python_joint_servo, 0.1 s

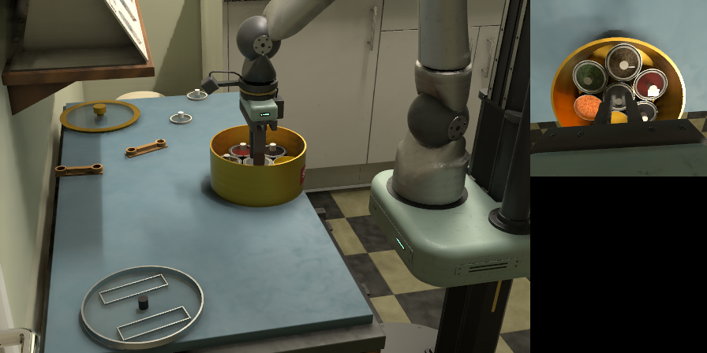R joints -18 4 -18 126 2 50 -1, 402 4 898, 0 0 -100, 1 -100 0, 21. Torso joints 394. Base. Camera 638 1080 1452, -20 -86 -48, -98 22 2
arm.servo_j([-0.312, 0.062, -0.312, 2.203, 0.027, 0.880, -0.024])
arm.gripper.move(0.021)
torso.move(0.394)
base.move(0.000, 0.000, 0.000)

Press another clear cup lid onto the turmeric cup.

arm.servo_j([-0.305, 0.040, -0.316, 2.177, 0.018, 0.927, -0.029])
